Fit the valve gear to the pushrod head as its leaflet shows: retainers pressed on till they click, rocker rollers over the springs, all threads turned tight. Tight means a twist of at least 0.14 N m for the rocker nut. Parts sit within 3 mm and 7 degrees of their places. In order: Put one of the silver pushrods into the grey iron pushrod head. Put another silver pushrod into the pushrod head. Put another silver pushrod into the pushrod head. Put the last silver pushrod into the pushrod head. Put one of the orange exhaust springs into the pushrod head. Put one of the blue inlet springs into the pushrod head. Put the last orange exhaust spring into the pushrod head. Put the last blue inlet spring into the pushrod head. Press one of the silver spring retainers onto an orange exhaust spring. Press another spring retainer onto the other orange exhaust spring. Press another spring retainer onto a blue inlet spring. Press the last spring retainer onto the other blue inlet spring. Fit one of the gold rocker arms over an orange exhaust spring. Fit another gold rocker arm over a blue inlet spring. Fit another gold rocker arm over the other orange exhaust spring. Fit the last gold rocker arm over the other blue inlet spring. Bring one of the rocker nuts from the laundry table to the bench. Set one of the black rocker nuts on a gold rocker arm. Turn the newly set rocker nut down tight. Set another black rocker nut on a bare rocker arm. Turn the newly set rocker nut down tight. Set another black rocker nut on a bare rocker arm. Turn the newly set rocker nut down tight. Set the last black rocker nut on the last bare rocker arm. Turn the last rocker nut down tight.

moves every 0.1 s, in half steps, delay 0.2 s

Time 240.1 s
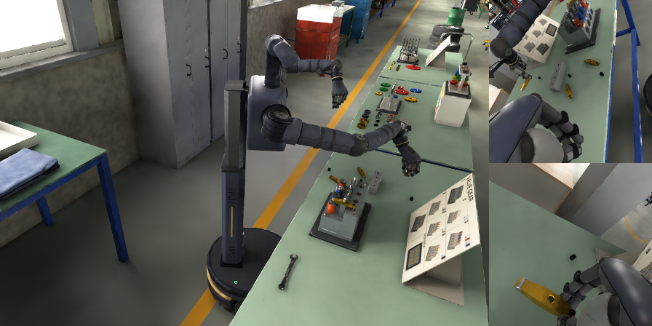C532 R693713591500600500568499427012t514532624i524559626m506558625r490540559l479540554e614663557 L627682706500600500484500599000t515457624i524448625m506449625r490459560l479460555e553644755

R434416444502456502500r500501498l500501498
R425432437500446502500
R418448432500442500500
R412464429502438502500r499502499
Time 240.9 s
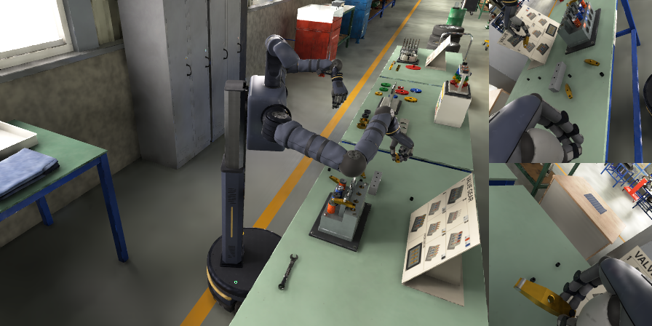C532 R663683567500600500600500492012t514532624i524559626m506558625r490542556l478542551e592655505 L627682706500600500484500599000t515457624i524448625m506449625r490459560l479460555e553644755

R408502425502434500500
R408500425502434500500
R408500425502436502500
R408502425500436502500
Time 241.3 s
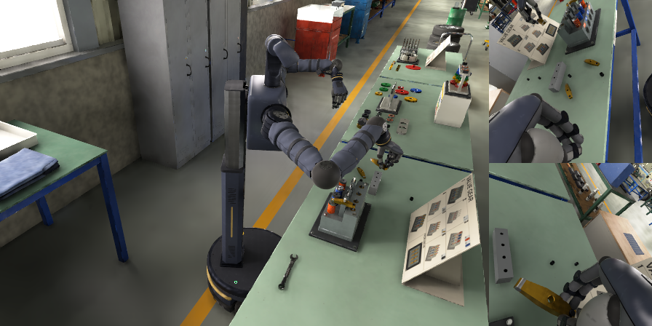C532 R642682550500600499591500541012t514532624i524559626m506558625r490543556l478542551e564653485 L627682706500600500484500599000t515457624i524448625m506449625r490459560l479460555e553643755

R411502423500434500500
R420510430502440500500
R432526442502452502500
R454540460502466502500
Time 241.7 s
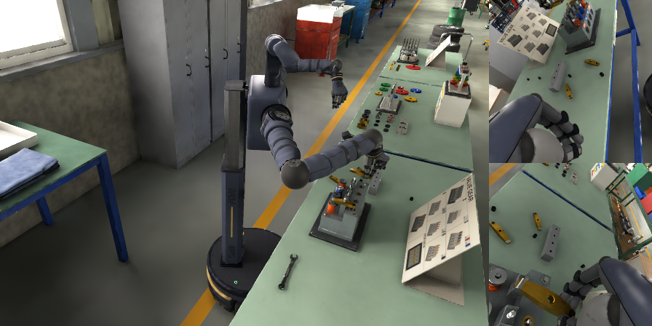C532 R622683534501600499561501579012t514532624i524559626m506558625r490543556l478542551e539648479 L627682706500600500484500599000t515457624i524448625m506449625r490459560l479460555e553643755

R478544479502482502500
R495536493
R500516498
hold
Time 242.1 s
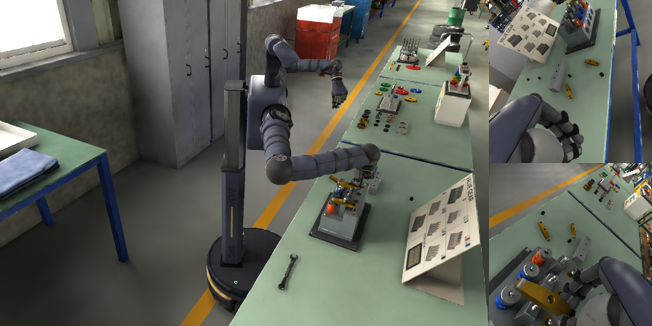C532 R611690525500600500538500592012t514532624i524559626m506558625r490543556l478542551e529644479 L627682706500600500484500599000t515457624i524448625m506449625r490459560l479460555e553643755

hold
R500502498502506500500
R502506498506510503500
R502508498508512503500
